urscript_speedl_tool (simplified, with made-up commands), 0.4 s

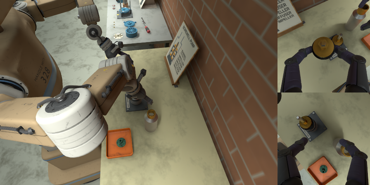R -12 584 425, 17 92 36, 84 6 -55, 79, tips 0 -48 146, 0 47 147. L -68 570 594, 61 75 -26, -38 -1 -92, 46, tips 0 31 145, 0 -32 146. Base. Camera 1443, -3 79 61, 100 3 0

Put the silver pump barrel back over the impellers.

right: speedl(in_tool([-0.039, 0.124, -0.010, -0.13, -0.65, 0.30]), a=5)
right: rq_move(95)
right: set_thumb([0.000, 0.000, 0.000])
right: set_index([0.000, 0.000, 0.000])
left: speedl(in_tool([0.070, 0.103, 0.064, -0.07, 0.01, 0.09]), a=5)
left: rq_move(191)
left: set_thumb([0.000, 0.000, 0.000])
left: set_index([0.000, 0.000, 0.000])
set_base([0.000, 0.000, 0.000])
